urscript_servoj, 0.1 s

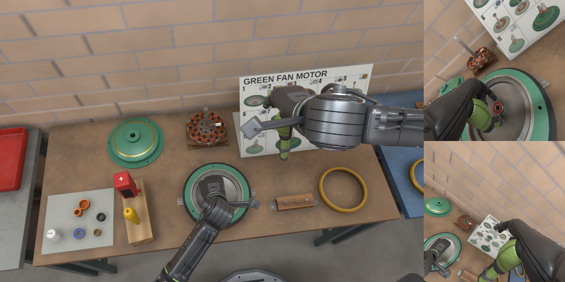R joints 128 17 -83 96 92 -97 79, 427 5 1260, 0 0 -100, 100 0 0, 96, tips 15 -12 123, 24 105 124, 6 106 125, -10 40 67, -21 39 59. L joints 16 21 -37 115 1 -84 42, 450 116 807, 3 0 -100, -100 0 -3, 23, tips 16 -20 124, 15 -71 126, 6 -44 68, -10 -41 61, -21 -40 55. Torso joints 431. Base. Camera 139 171 1799, 45 -6 -89, -13 -99 0
servoj([2.2325, 0.2914, -1.4463, 1.6671, 1.5982, -1.6982, 1.3779]) # right
rq_move(0) # right
set_thumb([0.015, -0.012, 0.123]) # right
set_index([0.024, 0.105, 0.124]) # right
set_middle([0.006, 0.106, 0.125]) # right
set_ring([-0.010, 0.040, 0.067]) # right
set_little([-0.021, 0.039, 0.059]) # right
servoj([0.2743, 0.3640, -0.6431, 1.9989, 0.0231, -1.4655, 0.7257]) # left
rq_move(195) # left
set_thumb([0.016, -0.020, 0.124]) # left
set_index([0.015, -0.071, 0.126]) # left
set_middle([0.006, -0.044, 0.068]) # left
set_ring([-0.010, -0.041, 0.061]) # left
set_little([-0.021, -0.040, 0.055]) # left
set_torso([0.431])
set_base([0.000, 0.000, 0.0000])

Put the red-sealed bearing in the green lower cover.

set_index([0.023, 0.106, 0.124]) # right
set_little([-0.022, 0.038, 0.060]) # right
servoj([0.2773, 0.3684, -0.6479, 2.0001, 0.0251, -1.4655, 0.7313]) # left
rq_move(193) # left
set_middle([0.006, -0.044, 0.069]) # left
set_ring([-0.010, -0.041, 0.062]) # left
set_little([-0.021, -0.040, 0.056]) # left
set_base([0.000, 0.000, -0.0002])
